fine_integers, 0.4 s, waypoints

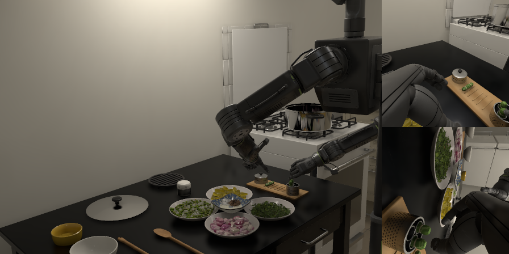R 335 -159 94, 75 -15 -65, 21 98 2, 15, tips 13 20 104, 13 59 106, 6 36 61, -8 34 54, -18 33 50. L 417 -29 159, -28 -60 -75, -90 43 0, 72, tips 12 3 105, 20 -81 105, 5 -82 105, -8 -34 55, -18 -33 50. Base. Camera -425 1407 728, 63 -74 -23, -77 -64 -4
33493,-15915,9355,2526,22649,-897,1488,1303,2005,10444,1292,5861,10556,561,3645,6091,-817,3431,5441,-1810,3267,4952,41666,-2863,15925,13280,-21033,4997,7209,1224,326,10489,1960,-8130,10547,528,-8155,10533,-841,-3376,5548,-1808,-3267,4996,0,0,0

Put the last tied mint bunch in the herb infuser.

36921,-17802,10838,9278,24238,1785,1497,1317,1989,10446,1306,5848,10546,561,3649,6190,-817,3331,5541,-1787,3269,4949,41655,-2867,15926,13283,-21037,4994,7181,1223,295,10479,1961,-8053,10530,532,-8218,10535,-843,-3377,5555,-1787,-3268,5003,-2,4,3
